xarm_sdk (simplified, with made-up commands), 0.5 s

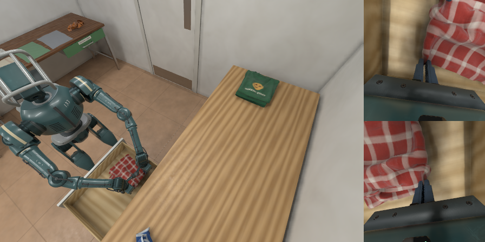R 562 -71 697, 0 14 -99, 100 0 0, 3. L 570 71 698, 1 -15 -99, -100 0 -1, 7. Base. Camera 1047 -85 1902, -34 46 -82, 83 55 -4
right.set_servo_cartesian([561.8, -71.1, 696.9, 180.0, -8.2, 90.2])
right.set_gripper_position(24)
left.set_servo_cartesian([570.0, 71.0, 697.5, -179.3, -8.3, -89.9])
left.set_gripper_position(55)
base.move(0.0, 0.0, 0.0)

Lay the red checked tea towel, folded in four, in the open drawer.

right.set_servo_cartesian([563.6, -73.5, 701.0, 180.6, -8.4, 89.5])
right.set_gripper_position(255)
left.set_servo_cartesian([572.6, 71.4, 701.6, -179.9, -8.2, -89.8])
left.set_gripper_position(256)
base.move(0.0, 0.2, 0.0)
